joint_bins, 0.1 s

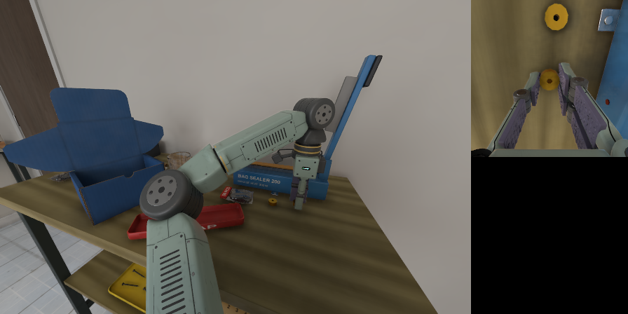R joints -39 114 62 93 63 113 -147, 660 -106 1110, 2 -1 -100, 99 -15 2, 24. Torso joints 616. Base. Camera 248 15 1386, 93 15 -35, 16 -99 0

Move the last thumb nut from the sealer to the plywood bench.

126 126 128 130 128 126 127 78 128 128 128 128
